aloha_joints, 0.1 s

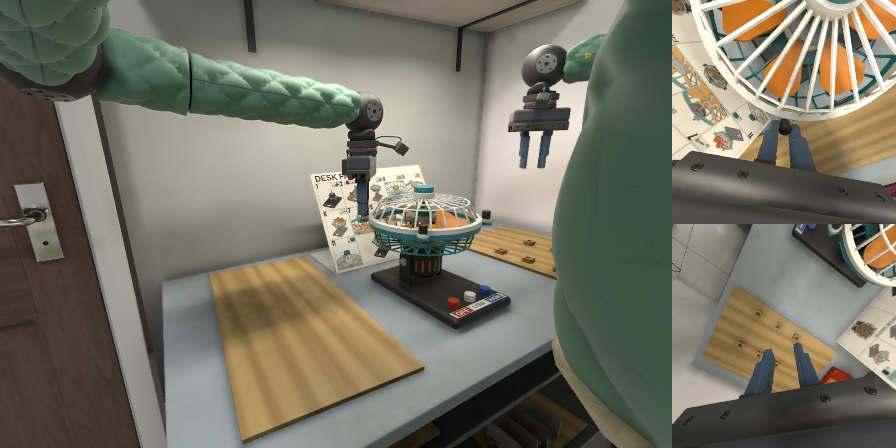R joints 94 70 -99 117 -91 85 -103, 669 -406 1067, 0 1 -100, 51 86 0, 27. L joints 84 29 -95 104 82 -83 135, 732 -1 982, 0 1 -100, -86 50 0, 15. Torso joints 763. Base. Camera 66 250 1139, 93 -26 -26, -28 -96 -3
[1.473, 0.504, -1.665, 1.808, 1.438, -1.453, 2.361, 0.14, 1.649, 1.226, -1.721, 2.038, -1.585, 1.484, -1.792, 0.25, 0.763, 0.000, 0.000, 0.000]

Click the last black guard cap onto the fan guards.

[1.475, 0.504, -1.664, 1.809, 1.440, -1.455, 2.361, 0.28, 1.649, 1.226, -1.721, 2.039, -1.585, 1.483, -1.792, 0.25, 0.763, 0.000, 0.000, 0.000]
